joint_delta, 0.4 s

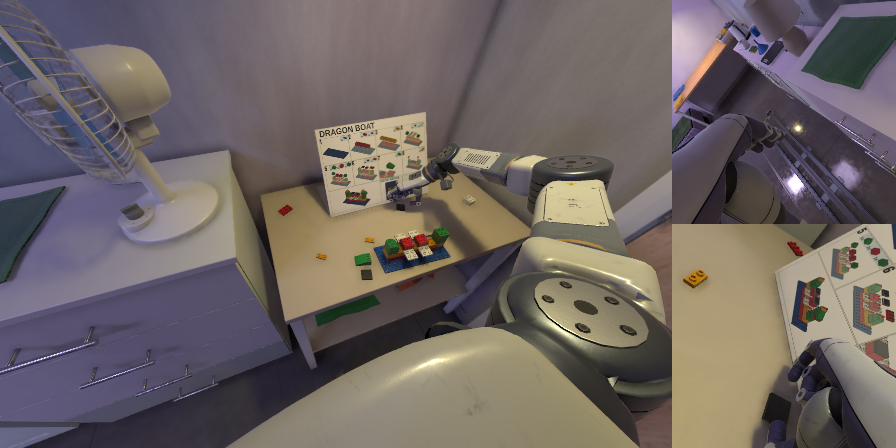R joints 73 71 -98 57 140 -56 -84, 528 -551 31, 0 1 -100, 67 75 0, 27, tips 16 17 107, 16 76 107, 6 43 74, -10 40 66, -22 39 59. L joints -4 143 56 115 124 -115 112, 323 242 522, -5 4 -100, -45 -89 -2, 96, tips 15 12 123, 21 -106 124, 4 -106 125, -13 -107 122, -28 -104 102. Torso joints 631. Base. Head -29 48. Camera 119 -39 601, 58 -33 -75, -49 -87 0

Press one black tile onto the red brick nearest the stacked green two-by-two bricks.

R485446493403540456420499t500500499i500500500m500500500r500500499l500500500 E500500
